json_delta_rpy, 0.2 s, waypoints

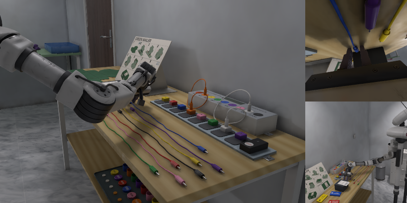R 679 376 16, -20 68 -70, -96 -28 -1, 22. Base. Camera 536 -773 368, 20 93 -30, 98 -21 0

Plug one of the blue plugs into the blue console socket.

{"arm": {"position": {"x": -0.3, "y": 0.1, "z": -1.0}, "rotation": {"roll": -0.2, "pitch": -0.1, "yaw": -0.1}, "grip": 0.00}, "base": {"forward": 0.1, "left": 0.0, "turn_left": 0.0}}
